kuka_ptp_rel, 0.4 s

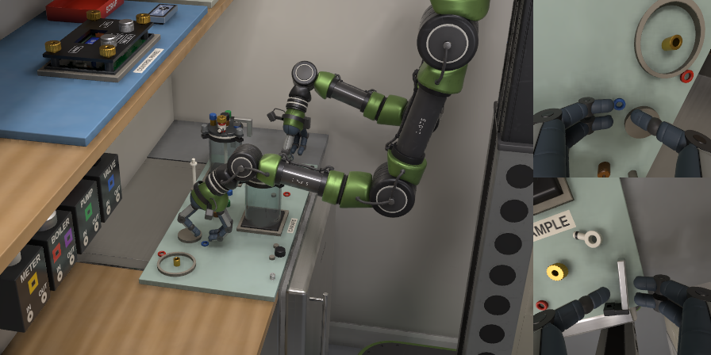R joints 8 -1 107 41 -100 103, 463 -205 50, 0 0 -100, -20 -98 0, 28, tips 0 -23 129, 12 22 130, -12 22 130. L joints -1 6 94 -10 -53 -167, 606 231 38, 14 2 -99, 98 17 15, 20, tips 0 19 129, 12 -18 130, -12 -18 131. Torso joints 699. Base. Camera 124 1795 1117, 18 -85 -49, -98 -21 0

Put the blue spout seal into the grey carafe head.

L: PTP_REL {A1 -1.40, A2 0.30, A3 -3.64, A4 -7.36, A5 1.10, A6 10.31}
L: GRIP(19.6)
